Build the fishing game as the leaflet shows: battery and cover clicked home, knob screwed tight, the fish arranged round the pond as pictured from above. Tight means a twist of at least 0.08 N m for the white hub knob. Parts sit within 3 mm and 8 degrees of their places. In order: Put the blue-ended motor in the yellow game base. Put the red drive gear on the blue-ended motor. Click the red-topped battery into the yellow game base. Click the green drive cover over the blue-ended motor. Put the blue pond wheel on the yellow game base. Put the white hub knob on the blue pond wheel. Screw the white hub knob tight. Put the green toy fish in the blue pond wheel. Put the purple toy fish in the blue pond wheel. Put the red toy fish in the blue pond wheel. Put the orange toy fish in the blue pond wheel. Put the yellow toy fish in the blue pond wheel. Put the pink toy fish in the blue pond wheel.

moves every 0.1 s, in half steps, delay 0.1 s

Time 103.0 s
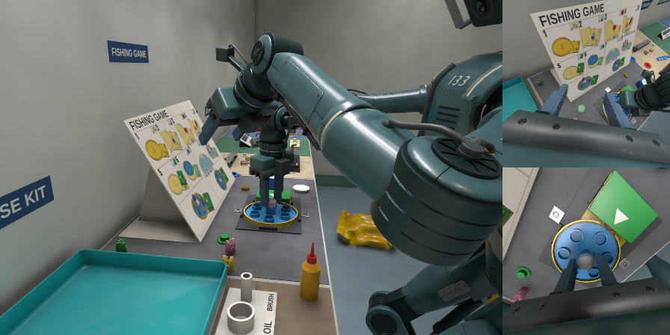C517 R509586439500600500567500574035e562530493 L480537406456568559580500560066e533527310

R500498500500390500500
R500498500499390502500
R500500500499390502500
R500502500500390500500
R500500500500390500500
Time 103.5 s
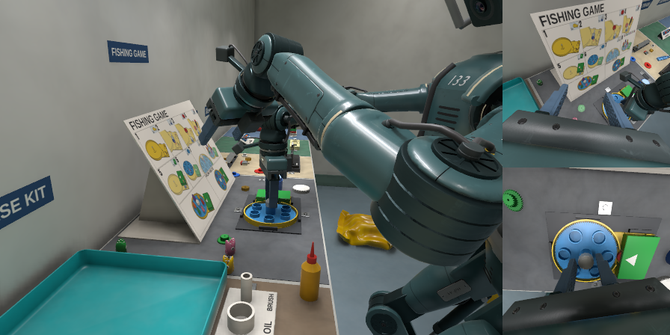C517 R509586440500600500475500597035e562528493 L480537406456568559580500560066e533527310

R500500500499392502500
R500500500499390502500
R500500500500390500500
R498500499500390500500
R500500500500390500500
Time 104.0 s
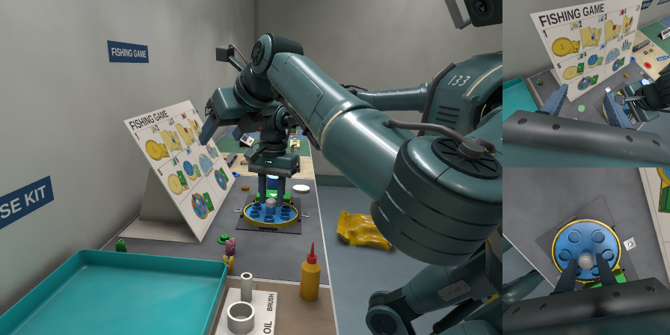C517 R509586439500600500406500533035e562527493 L480537406456568559580500560066e533527310

R500500500500388500500
R500500500500390500500
R500500500497390500500
R500500500497390500500
R500500500500390500500
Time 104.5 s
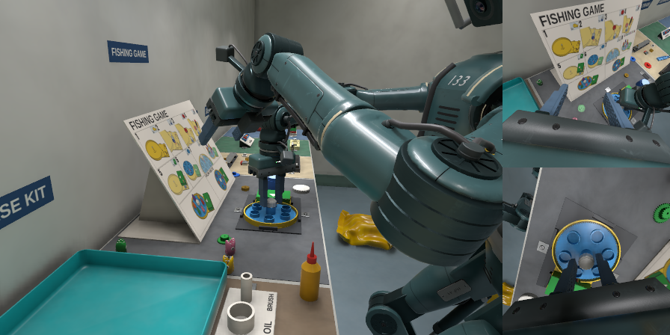C517 R509586439500600499421500439035e561526493 L480537406456568559580500560066e533527310

R500500500502390501500
R500500500500396500500
R500500500500434500500
hold
hold
